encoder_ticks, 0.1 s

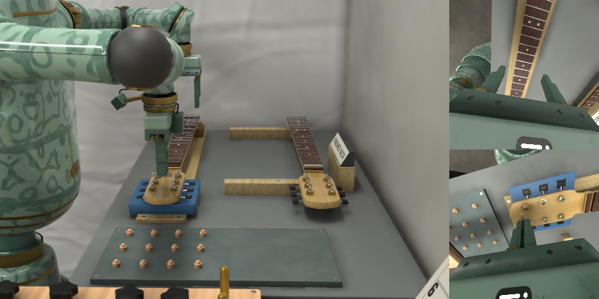R joints 98 24 -102 123 -124 95 70, 343 -56 89, 0 1 -100, 0 100 1, 4. L joints 78 76 -69 134 127 -117 6, 343 313 141, 0 1 -100, 100 0 0, 75. Torso joints 341. Base. Camera 502 -1183 469, -3 96 -29, 100 3 -1
3163,2319,891,3443,639,3132,2848,4,2935,2912,1259,3572,3496,720,2116,75,341,0,0,2048

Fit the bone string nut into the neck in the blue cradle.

3154,2203,908,3359,646,3149,2872,0,2936,2912,1259,3573,3496,719,2117,75,341,0,0,2048
